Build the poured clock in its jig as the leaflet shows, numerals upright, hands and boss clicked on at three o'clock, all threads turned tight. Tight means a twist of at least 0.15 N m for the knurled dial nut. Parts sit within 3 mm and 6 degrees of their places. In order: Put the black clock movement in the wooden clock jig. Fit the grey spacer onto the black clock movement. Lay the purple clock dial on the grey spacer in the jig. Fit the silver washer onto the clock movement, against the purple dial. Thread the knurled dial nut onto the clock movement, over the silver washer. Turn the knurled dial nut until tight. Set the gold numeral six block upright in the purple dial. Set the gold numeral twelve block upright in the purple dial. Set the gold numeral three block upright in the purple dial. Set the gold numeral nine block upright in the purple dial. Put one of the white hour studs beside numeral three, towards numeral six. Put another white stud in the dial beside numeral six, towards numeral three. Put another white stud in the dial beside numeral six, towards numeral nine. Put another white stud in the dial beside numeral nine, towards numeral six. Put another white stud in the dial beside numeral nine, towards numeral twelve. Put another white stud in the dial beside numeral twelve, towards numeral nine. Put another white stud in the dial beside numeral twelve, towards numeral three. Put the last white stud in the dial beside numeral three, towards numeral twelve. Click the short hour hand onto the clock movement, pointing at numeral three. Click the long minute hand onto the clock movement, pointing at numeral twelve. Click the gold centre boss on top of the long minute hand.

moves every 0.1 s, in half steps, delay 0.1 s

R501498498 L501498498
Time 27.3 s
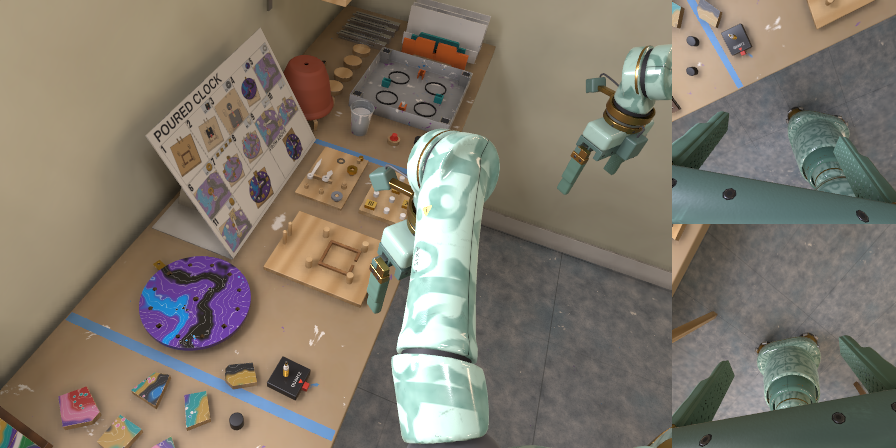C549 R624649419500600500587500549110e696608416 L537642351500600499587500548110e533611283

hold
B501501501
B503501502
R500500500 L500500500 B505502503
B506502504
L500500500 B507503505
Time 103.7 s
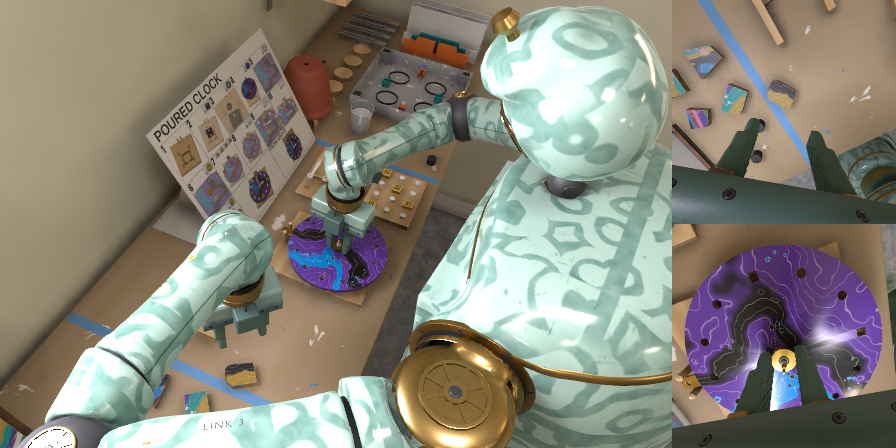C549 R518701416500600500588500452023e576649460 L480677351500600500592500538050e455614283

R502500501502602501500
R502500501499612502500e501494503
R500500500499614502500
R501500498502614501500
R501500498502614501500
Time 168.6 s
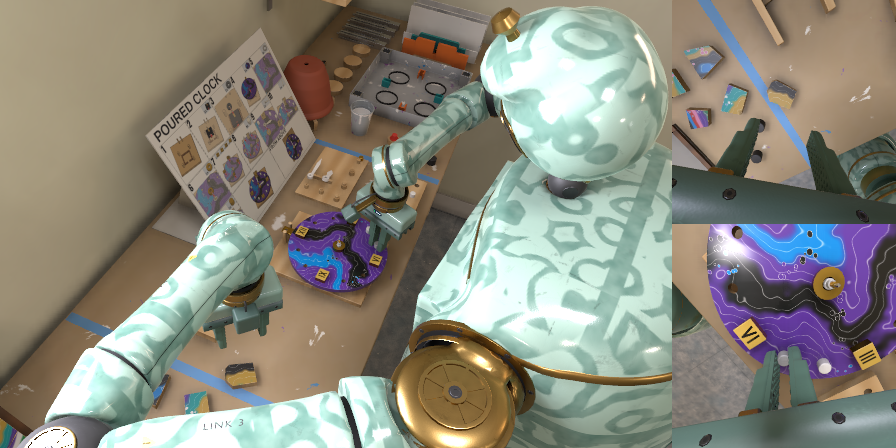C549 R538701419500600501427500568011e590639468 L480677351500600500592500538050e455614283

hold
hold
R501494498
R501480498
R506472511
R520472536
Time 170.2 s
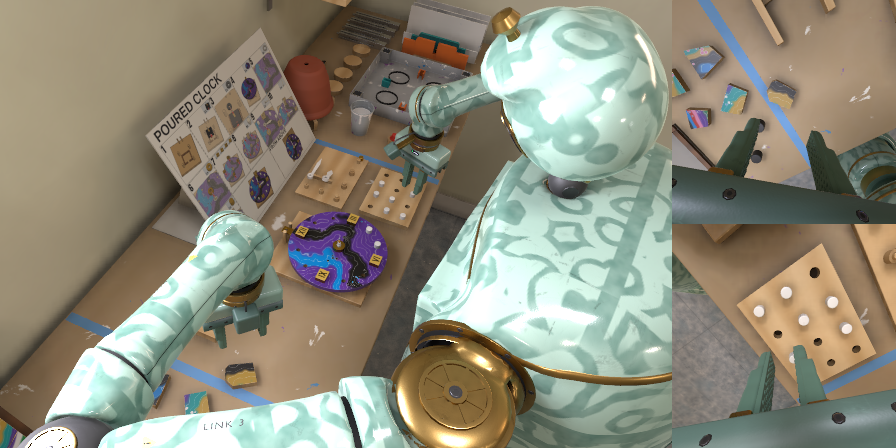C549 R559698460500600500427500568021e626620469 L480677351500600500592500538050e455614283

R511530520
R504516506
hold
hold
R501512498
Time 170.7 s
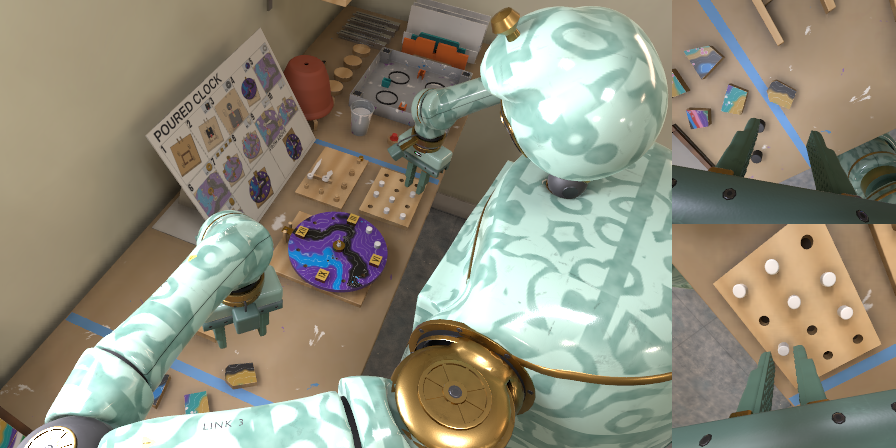C549 R561704464500600500427500568021e628620468 L480677351500600500592500538050e455614283

R503524499
R503526499501498498500
R500520500
R500510500
hold
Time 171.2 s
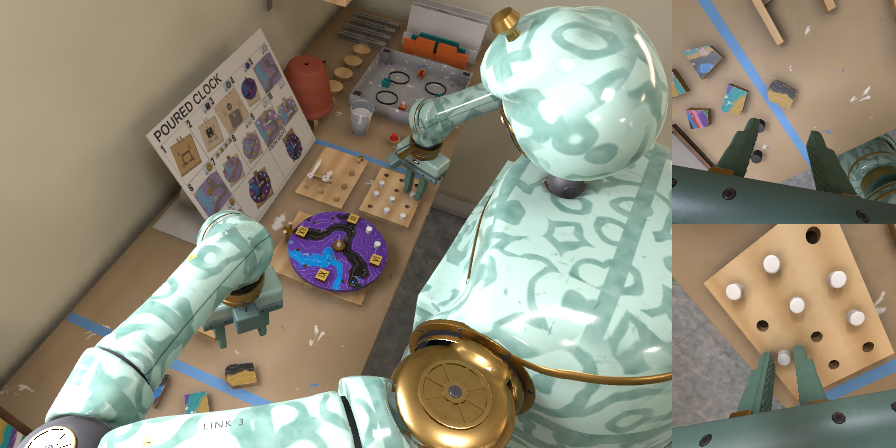C549 R561709464501600500426501568021e627622468 L480677351500600500592500538050e455614283

hold
R501500498500500500486
hold
hold
R500498500
R500496500
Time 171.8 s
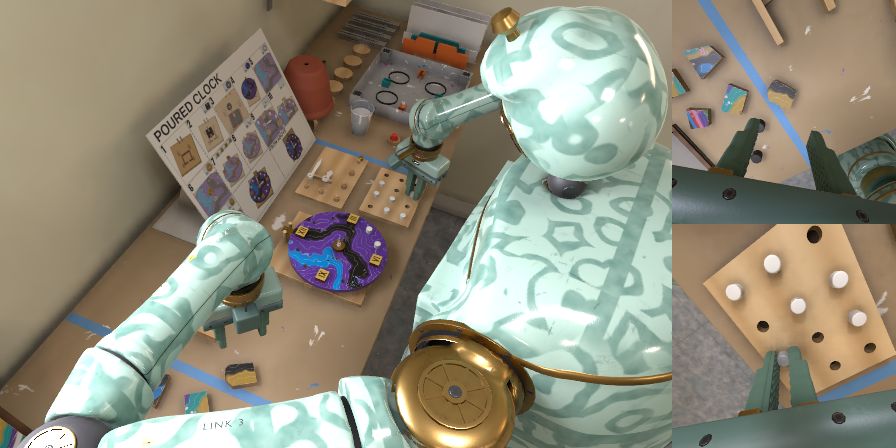C549 R562709464501600500427501568011e627623468 L480677351500600500592500538050e455614283

R500486500501500503496
R497470497
R488452476500500500500
R477442451
R465448427
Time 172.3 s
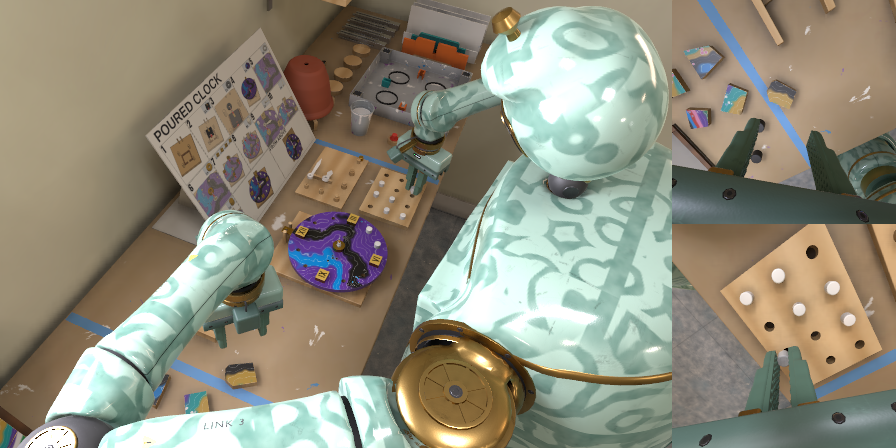C549 R560701460500600501427499568011e628621468 L480677351500600500592500538050e455614283

R457460411
R452470402
R452480402e415534512
R453488400
R451492400
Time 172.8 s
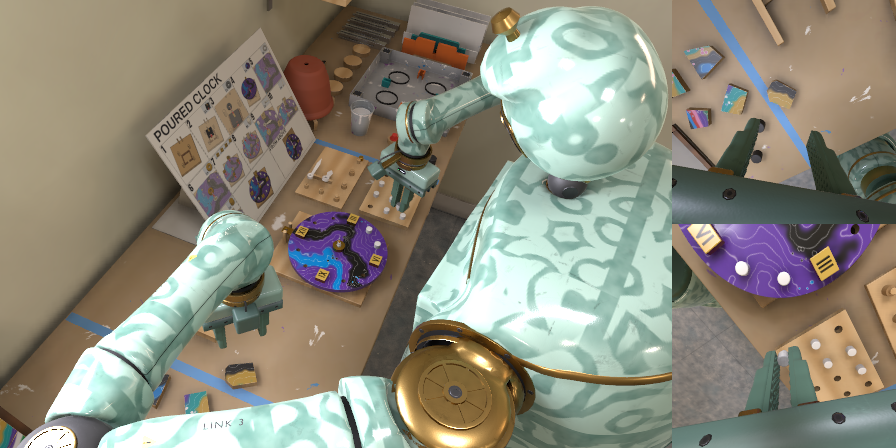C549 R548692436500600501426500568011e613627471 L480677351500600500592500538050e455614283

R451498398
R451502398
R453508400
R455514404
R465522427499502502500
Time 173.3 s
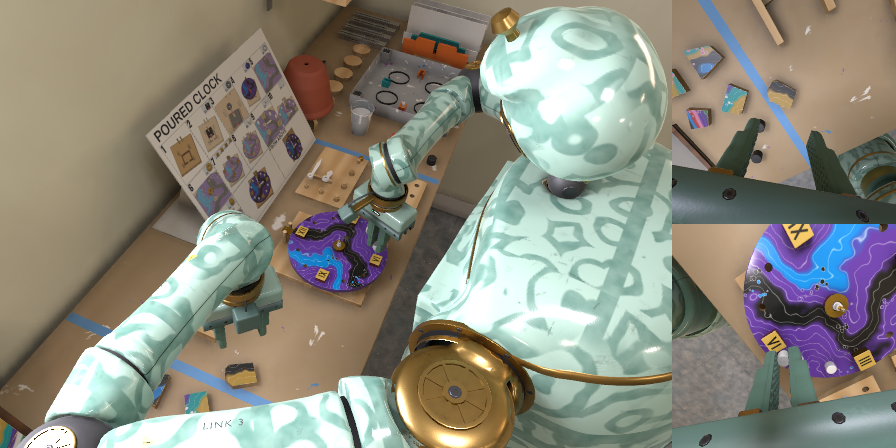C549 R534693409501600501426500568011e581637467 L480677351500600500592500538050e455614283

R480528455
R493520480497500501500
R498506495
hold
hold
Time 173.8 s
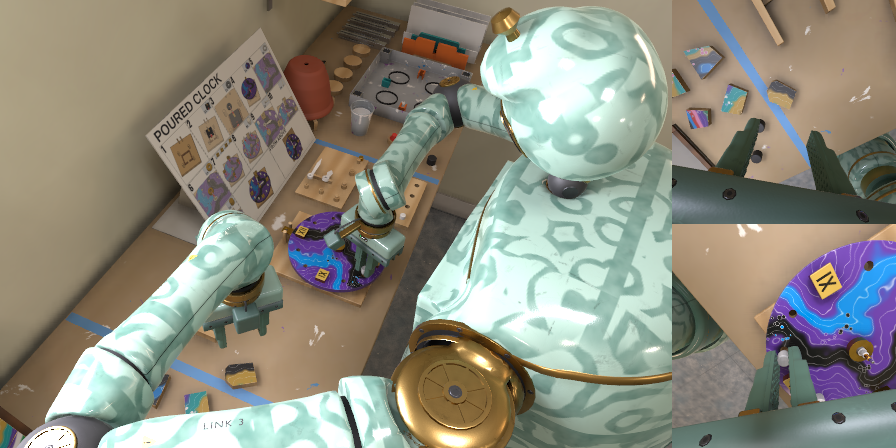C549 R530698400500600500427500568011e569642461 L480677351500600500592500538050e455614283

hold
hold
R502500501
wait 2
R502500501
R502504501
R500508500
R500510500
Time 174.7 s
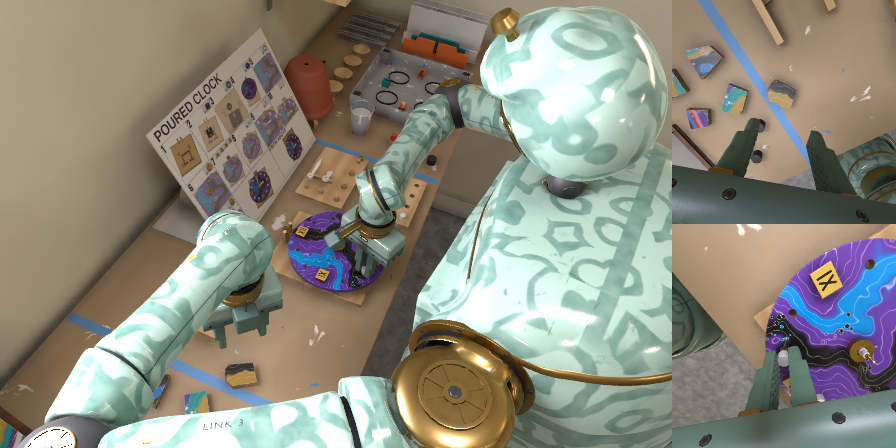C549 R530699401500600500427500568011e570643461 L480677351500600500592500538050e455614283

R500510500
R500510500
R500510500
R502506501
hold
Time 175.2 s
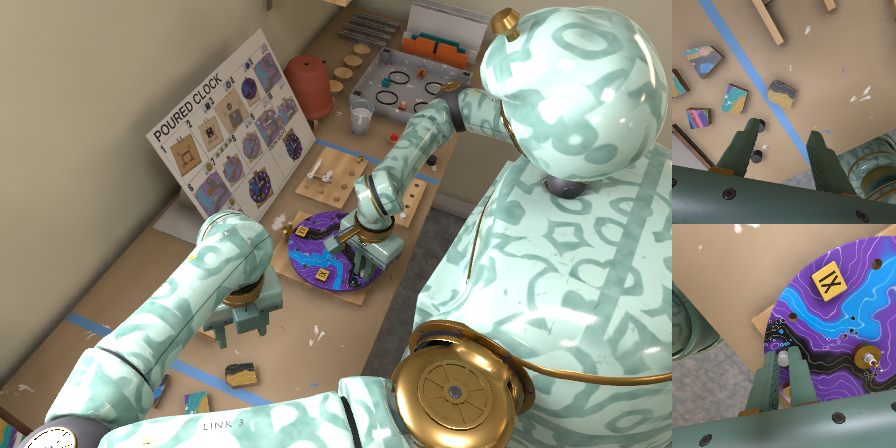C549 R530701401500600500427500568011e571644460 L480677351500600500592500538050e455614283

R500500500
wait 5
R502500501500500500510
hold
hold
hold
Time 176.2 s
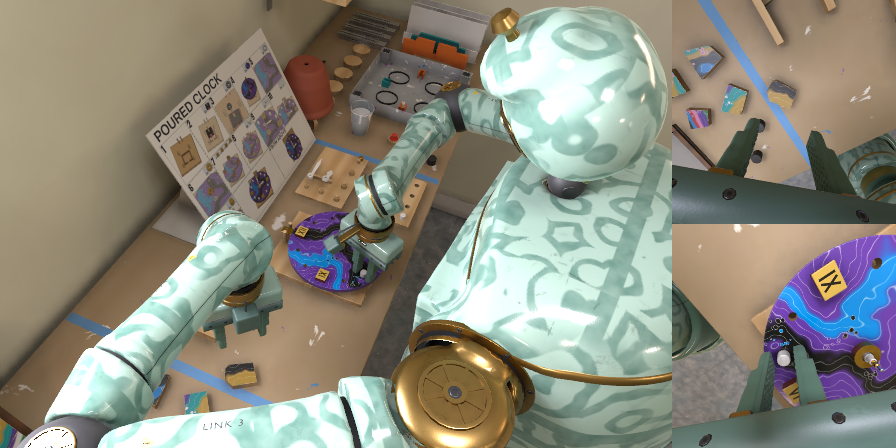C549 R530701401500600500427500568021e571644461 L480677351500600500592500538050e455614283

R501492498
R501478498
R503468519
R510466554
R518472583
R520482599
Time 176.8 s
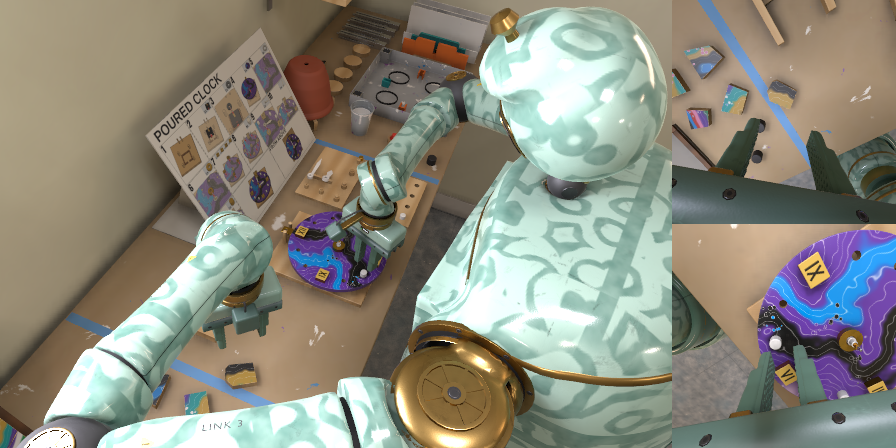C549 R531695406500600500427500568021e574639464 L480677351500600500592500538050e455614283

R520490608
R522494609
R522498609
R522504609
R522508609
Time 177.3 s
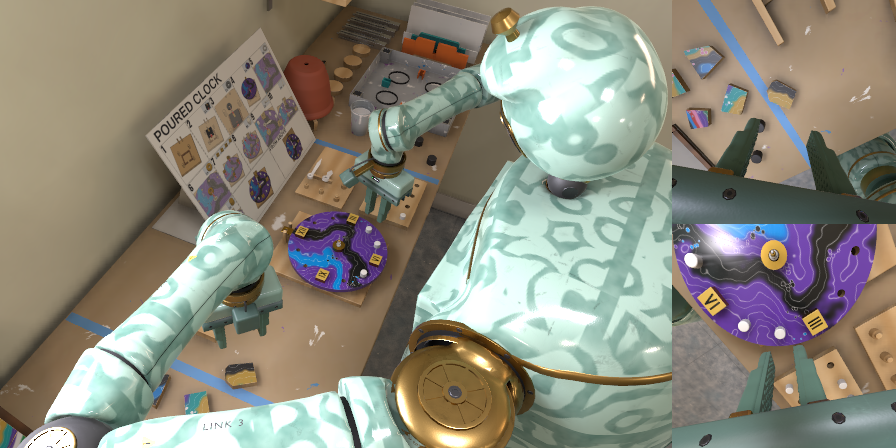C549 R537693435500600500427500568021e599631472 L480677351500600500592500538050e455614283

R522510609
R520518608
R521526606
R518534587
R512540555
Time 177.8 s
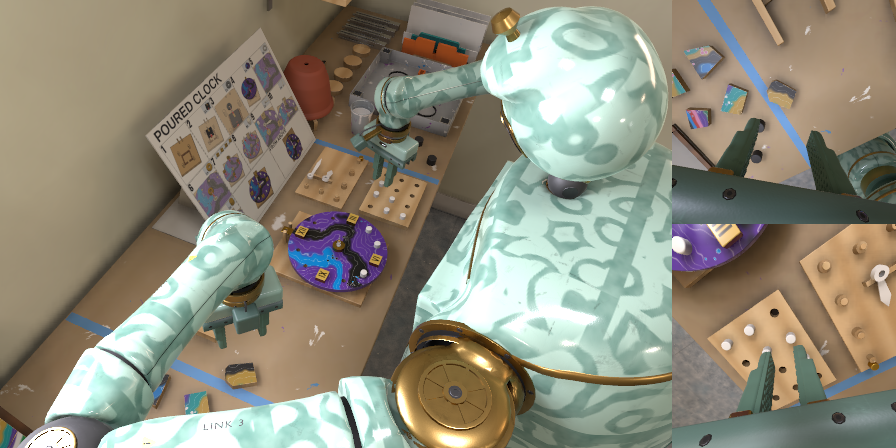C549 R543697464500600499427501568021e613626471 L480677351500600500592500538050e455614283

R505532526
R501516507
hold
R501500498
hold
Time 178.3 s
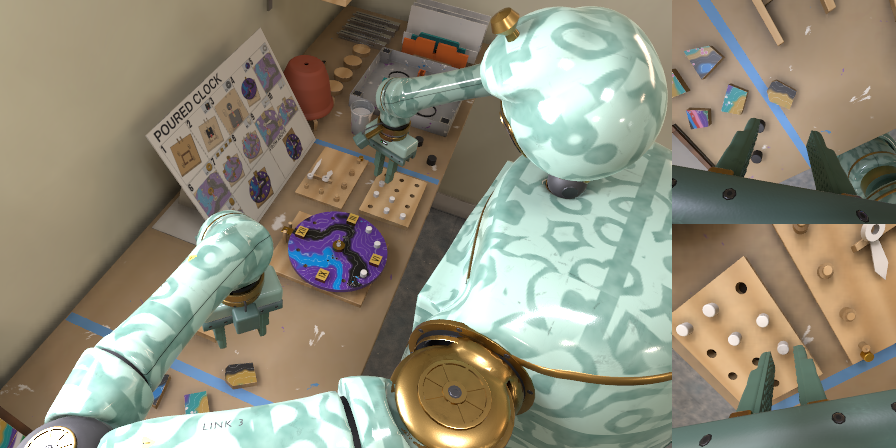C549 R544704472500600500427500568021e614628471 L480677351500600500592500538050e455614283

R501506498
R500516496502502501500
R500522496
R501522498
R502516501
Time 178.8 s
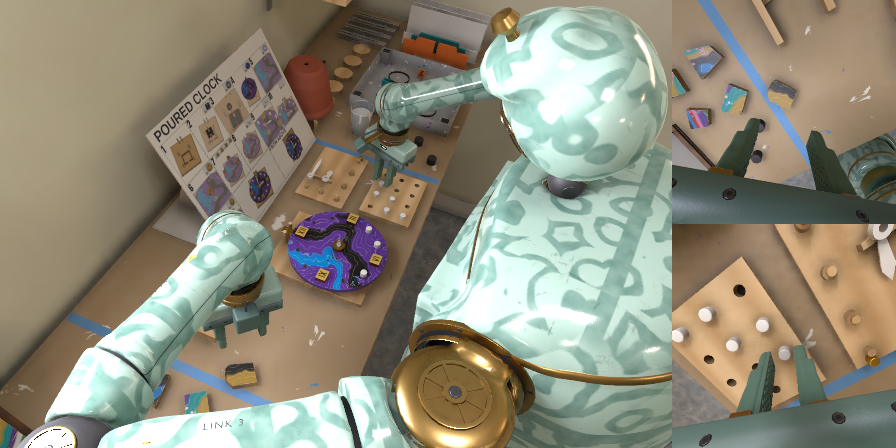C549 R544707471500600501427499569021e613629471 L480677351500600500592500538050e455614283

hold
R500500500
R500498500500500500486
hold
hold
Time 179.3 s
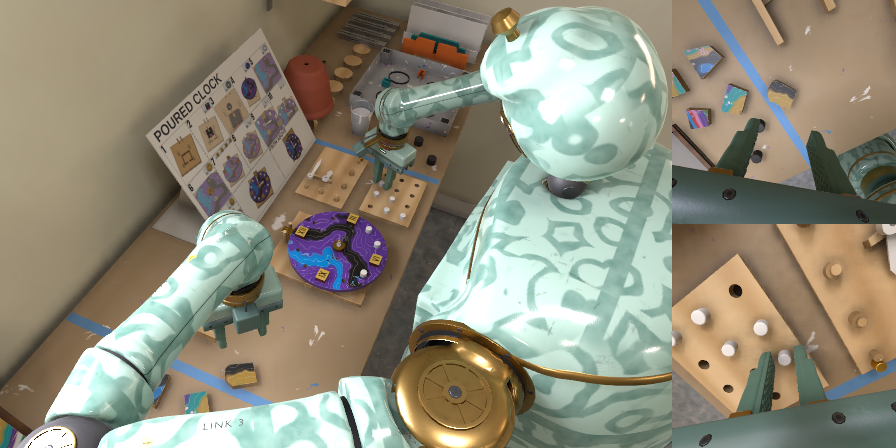C549 R544709471500600500427500569019e613630470 L480677351500600500592500538050e455614283

R501500498
R501498498
R500486500500500500496
R499470497
R493448480
R488430460
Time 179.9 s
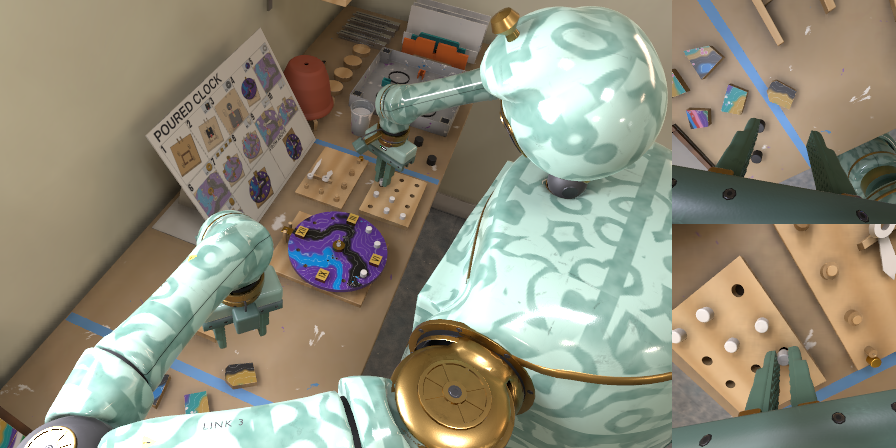C549 R544706471500600500427499569011e614629471 L480677351500600500592500538050e455614283

R481430436
R474444416
R469458403
R467468396
R466478393
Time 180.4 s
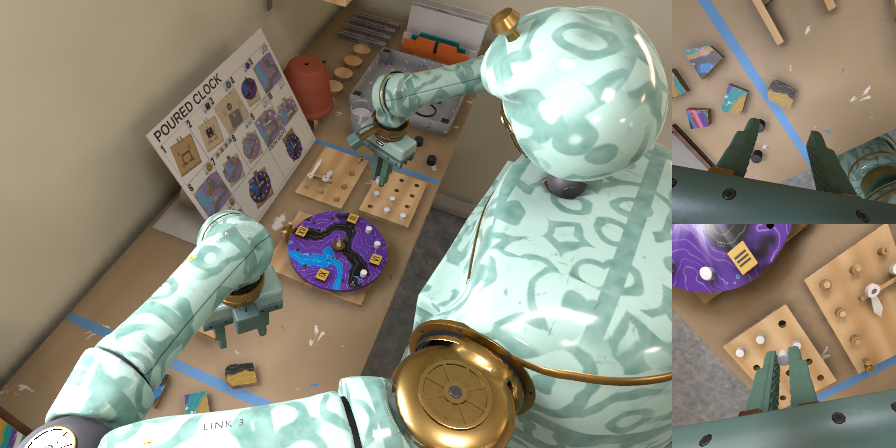C549 R538690453500600501427499569011e608626472 L480677351500600500592500538050e455614283

R468486394
R467492391
R466498393
R467506391
R469514392
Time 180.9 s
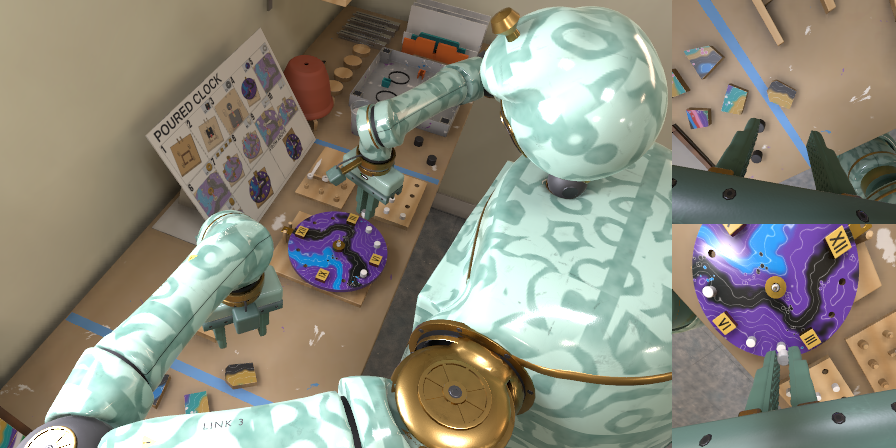C549 R529687424500600501427499569011e585631470 L480677351500600500592500538050e455614283

R469524398
R472534406
R481542431
R490542461
R498528484
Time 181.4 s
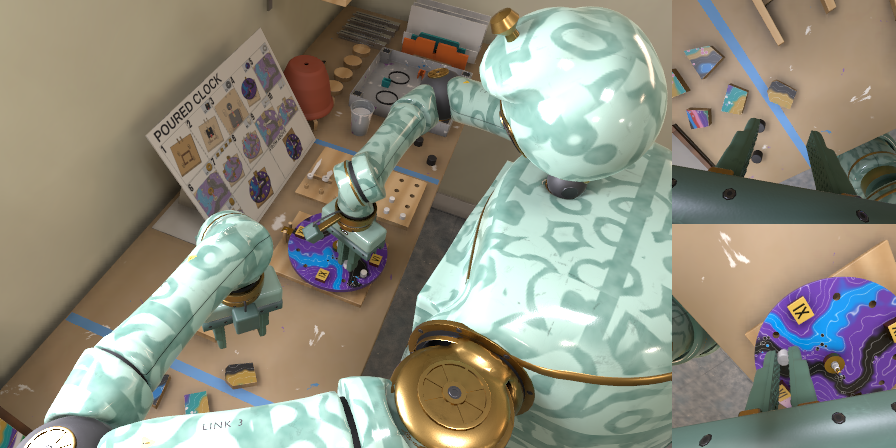C549 R521694399501600501427500569011e561638458 L480677351500600500592500538050e455614283

hold
R500500500
hold
hold
R502504501
R501508503
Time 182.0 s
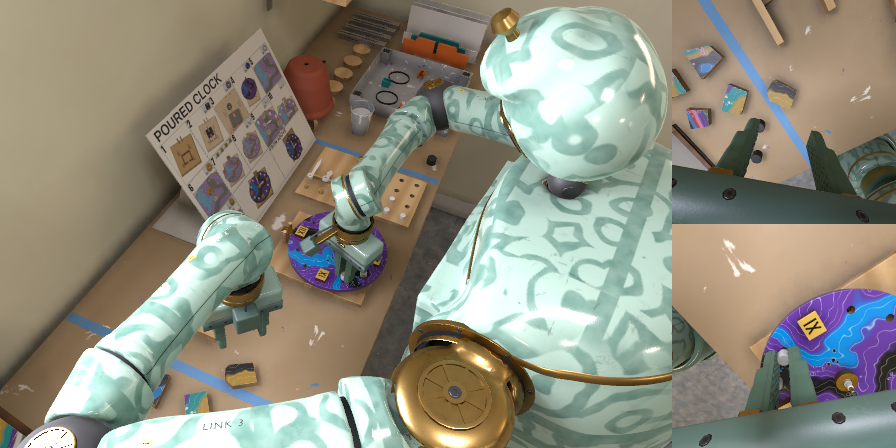C549 R520698397500600501427500569011e561641457 L480677351500600500592500538050e455614283

R500510500
R500508500
R502508501
R502508501
R500506500
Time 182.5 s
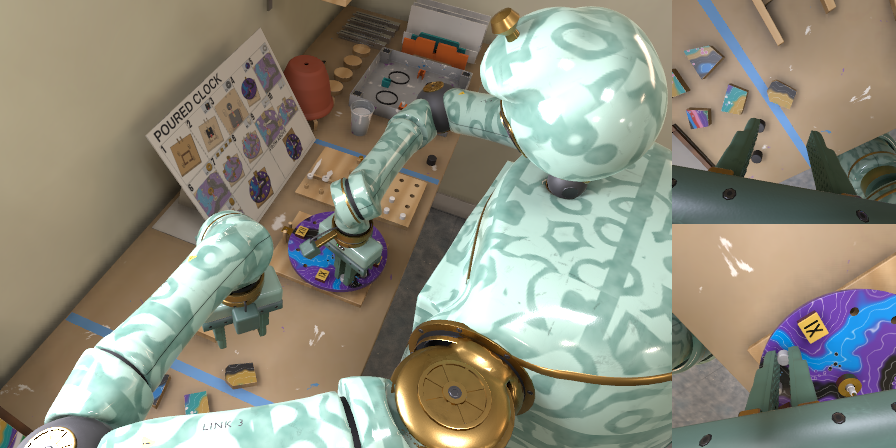C549 R520700397500600500427500569011e561643456 L480677351500600500592500538050e455614283

R500502500
hold
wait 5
R500500500500500500510
hold
R500498500
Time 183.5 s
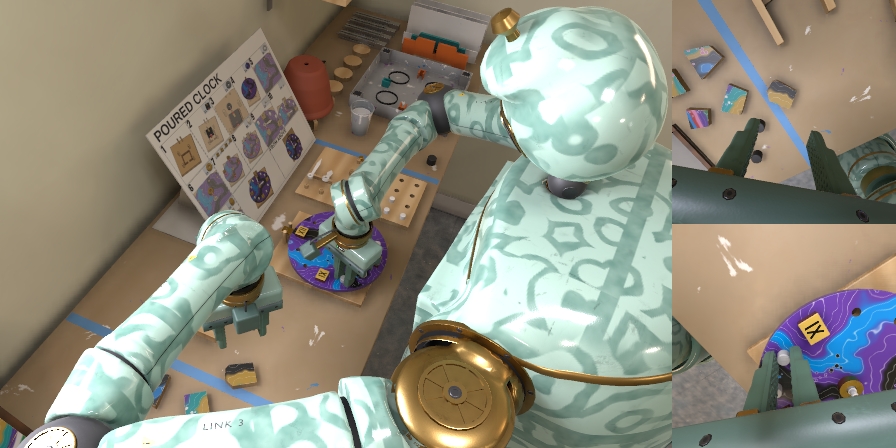C549 R520701397500600501427500569021e562643456 L480677351500600500592500538050e455614283

R501488498
R502474501
R512468524
R526468556
R536476580
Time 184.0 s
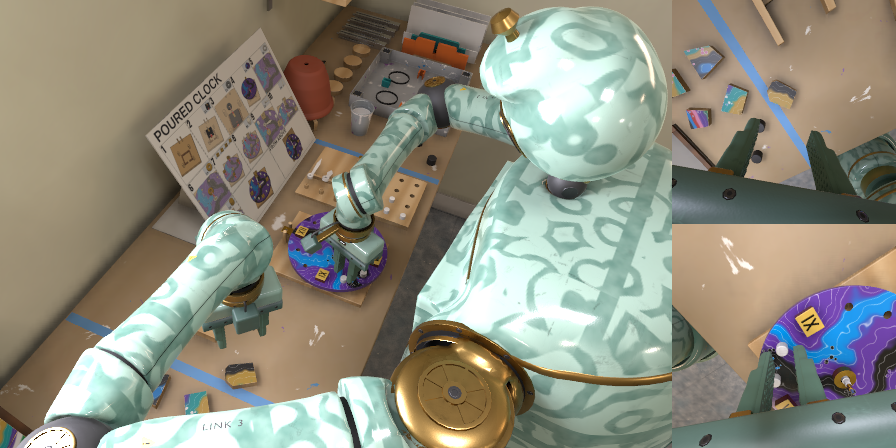C549 R521697399500600501427500569021e562640459 L480677351500600500592500538050e455614283

R542486591
R545492594
R543496594
R545502596
R545504596
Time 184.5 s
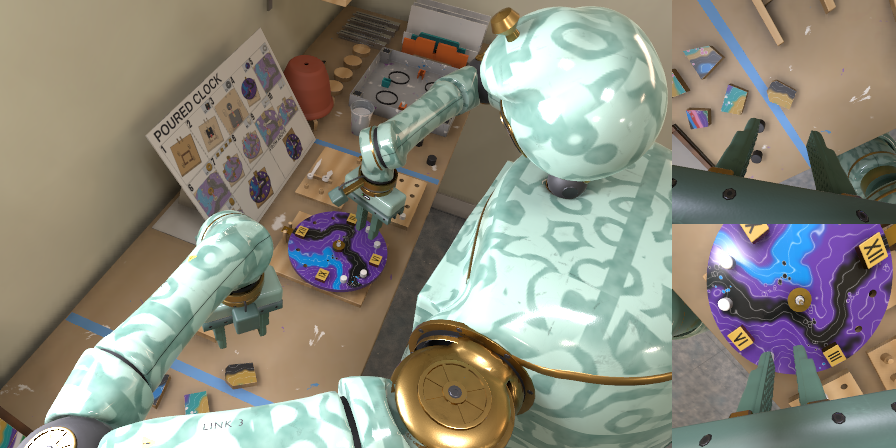C549 R532693423500600500427500569021e587633470 L480677351500600500592500538050e455614283

R545508596
R543512594
R543520594500500500500
R543528589
R532536565
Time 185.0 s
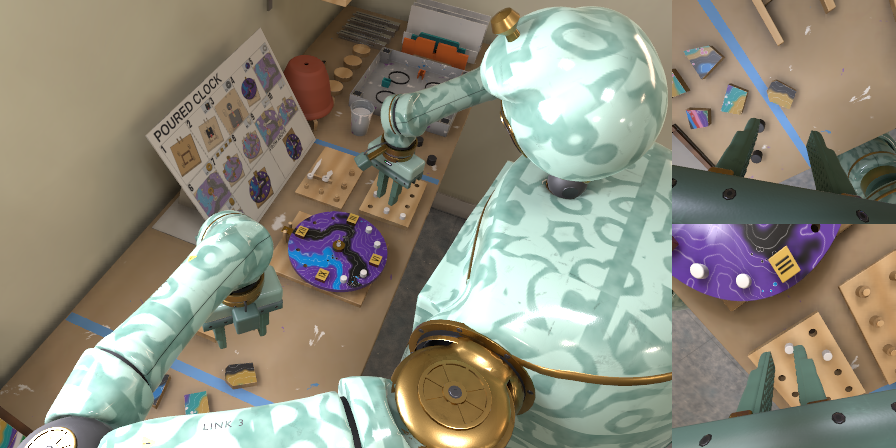C549 R545696449500600500427500569021e612626471 L480677351500600500592500538050e455614283

R517538537
R508526516
R503510503
hold
hold
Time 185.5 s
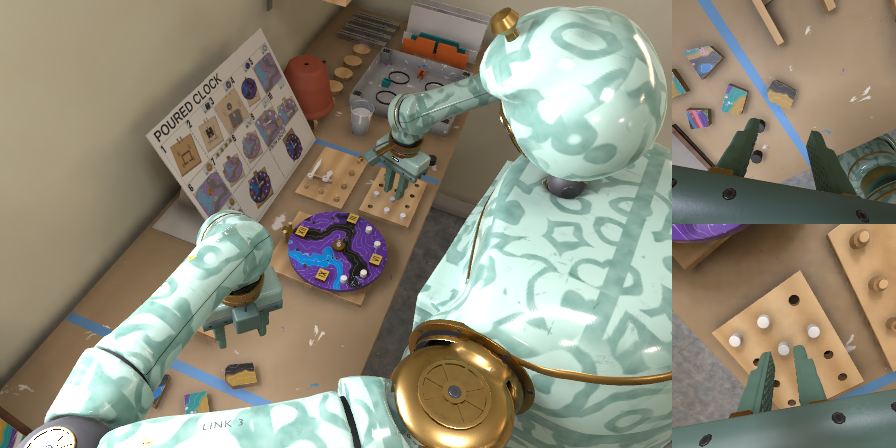C549 R549704459500600500427500569021e617626470 L480677351500600500592500538050e455614283

hold
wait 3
R499500497
hold
hold
R500510500500498500500
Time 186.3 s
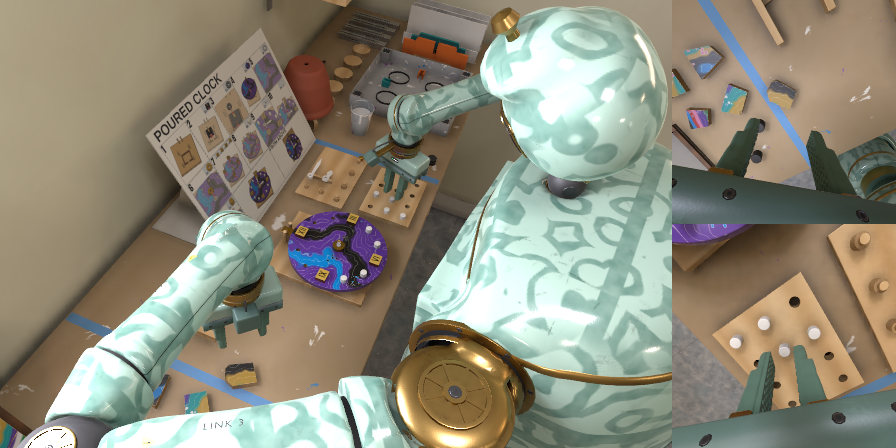C549 R549704459500600500427500569021e617626470 L480677351500600500592500538050e455614283

R500522500
R502524501
R500520500
R500512500
hold
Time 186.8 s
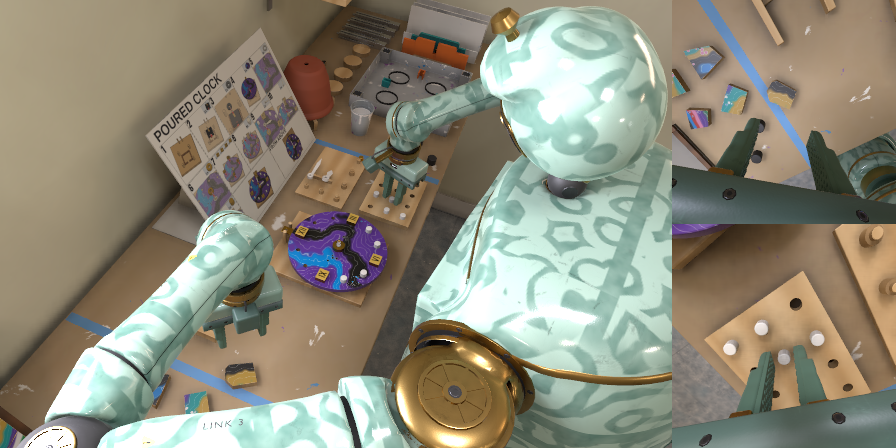C549 R549709459500600500427500568021e616628470 L480677351500600500592500538050e455614283

hold
R500498500500500500486
hold
hold
hold
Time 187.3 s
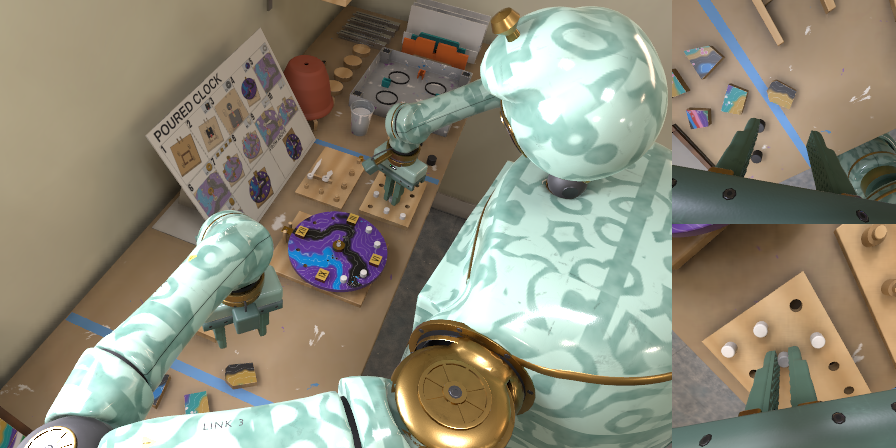C549 R549709459500600500427500568011e616628470 L480677351500600500592500538050e455614283

R501498498
R501486498500500500496
R499470497
R490448487
R477432473
R461434453
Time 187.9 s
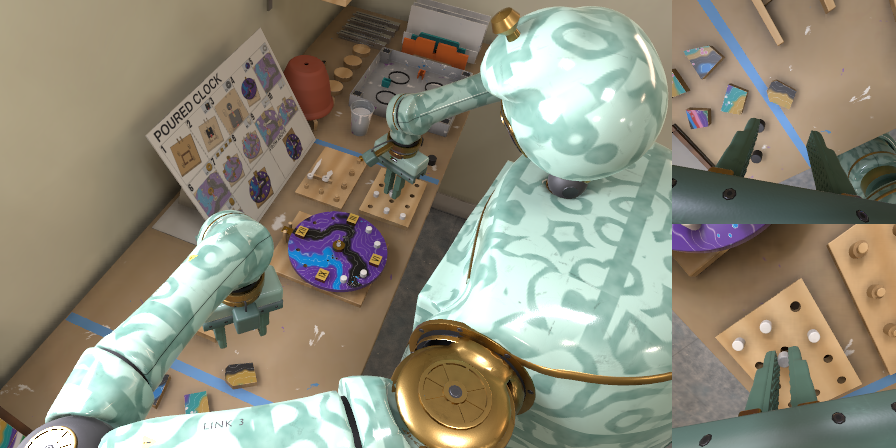C549 R547701457500600500427500568011e616626471 L480677351500600500592500538050e455614283

R448444437
R439456427
R434466423
R433478422
R433486420
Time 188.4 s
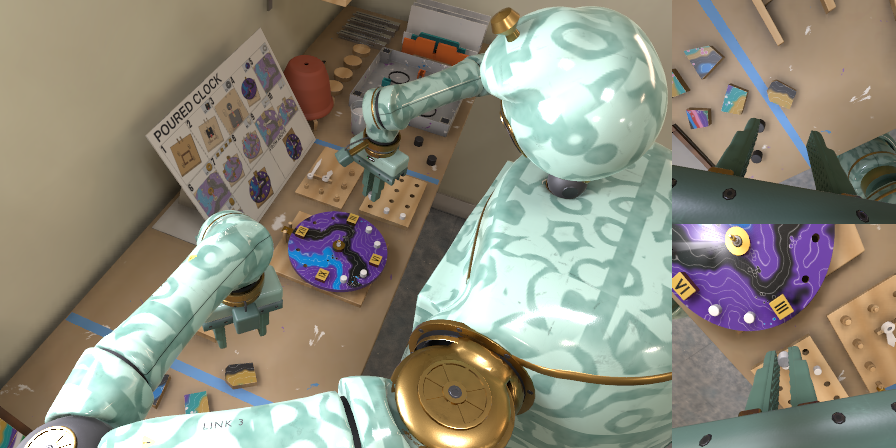C549 R532688439500600500427500568011e599628472 L480677351500600500592500538050e455614283

R431492420
R431498420
R433506420
R433512420
R436524424
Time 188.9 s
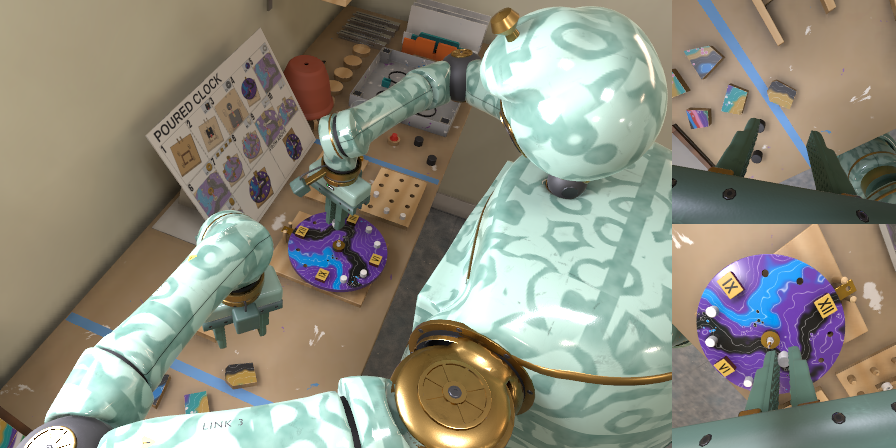C549 R513688418501600500427501568011e571631466 L480677351500600500592500538050e455614283

R442536431
R460544449
R478540474
R493526491
hold
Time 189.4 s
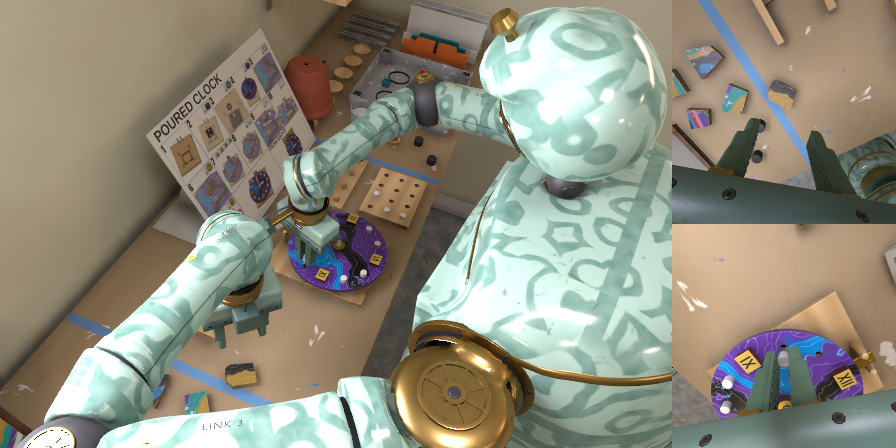C549 R502697404501600500427501568011e554637454 L480677351500600500592500538050e455614283

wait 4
R502500501
hold
hold
hold
R500504500
R500508500
